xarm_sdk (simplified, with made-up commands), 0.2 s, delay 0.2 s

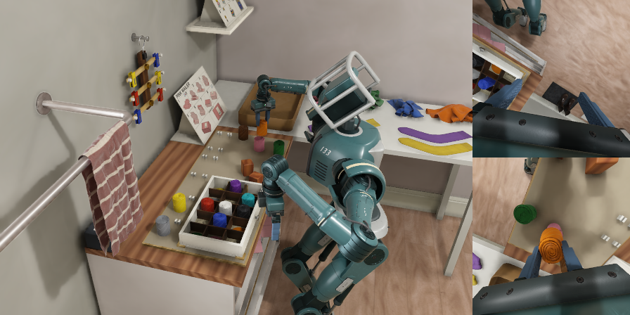R 255 -542 173, 0 -1 -100, 93 36 0, 39. L 351 328 291, -1 -1 -100, 0 100 -1, 110. Base. Camera 560 1368 1210, -8 -84 -54, -100 9 0
right.set_servo_cartesian([254.7, -542.3, 172.7, -179.8, 0.4, 110.9])
right.set_gripper_position(302)
left.set_servo_cartesian([351.4, 327.6, 291.1, -179.6, -0.5, -180.0])
left.set_gripper_position(850)
base.move(0.0, 0.0, 0.0)

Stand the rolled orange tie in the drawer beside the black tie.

right.set_servo_cartesian([284.6, -440.7, 184.9, -179.6, 0.1, 113.6])
right.set_gripper_position(299)
left.set_servo_cartesian([351.3, 327.8, 290.4, -179.6, -0.5, -180.0])
